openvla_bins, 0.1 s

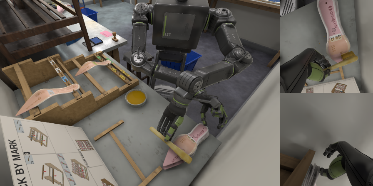R 318 138 604, -23 88 -42, 96 13 -26, 40, tips 15 20 125, 24 74 125, 7 74 125, -10 40 66, -22 39 59. L 103 170 512, -47 85 -24, -14 -34 -93, 4, tips 13 -39 123, 22 -56 126, 4 -59 126, -12 -59 121, -28 -65 110. Base. Camera 1387, -1 -67 -75

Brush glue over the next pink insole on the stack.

128 128 128 128 128 128 108 127 128 128 128 128 128 128 128 128 128 128 128 128 128 128 121 122 133 128 128 128 0 128 128 128 128 128 128 128 128 128 128 128 128 128 128 128 128 128 128
